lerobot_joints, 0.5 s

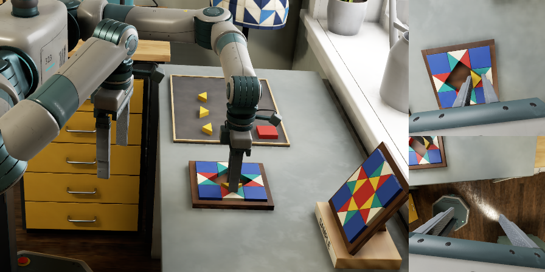R joints 108 69 -72 132 -60 111 -111, 381 -352 227, 0 0 -100, 0 -100 0, 128. L joints 96 2 -98 78 98 -84 88, 622 -92 38, 0 0 -100, 23 -97 0, 27. Torso joints 632. Camera 706 -1547 967, -10 87 -48, 98 16 8
{"right_j1.pos": 108.3, "right_j2.pos": 69.1, "right_j3.pos": -72.1, "right_j4.pos": 131.6, "right_j5.pos": -60.4, "right_j6.pos": 110.7, "right_j7.pos": -110.8, "right_grip.pos": 100, "left_j1.pos": 96.1, "left_j2.pos": 2.4, "left_j3.pos": -97.6, "left_j4.pos": 77.7, "left_j5.pos": 97.6, "left_j6.pos": -84.1, "left_j7.pos": 87.6, "left_grip.pos": 21, "t1.pos": 632.2}

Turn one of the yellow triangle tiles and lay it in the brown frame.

{"right_j1.pos": 108.3, "right_j2.pos": 69.1, "right_j3.pos": -72.1, "right_j4.pos": 131.6, "right_j5.pos": -60.4, "right_j6.pos": 110.7, "right_j7.pos": -110.8, "right_grip.pos": 100, "left_j1.pos": 95.9, "left_j2.pos": 2.0, "left_j3.pos": -97.6, "left_j4.pos": 77.3, "left_j5.pos": 97.5, "left_j6.pos": -84.1, "left_j7.pos": 87.6, "left_grip.pos": 32, "t1.pos": 632.2}
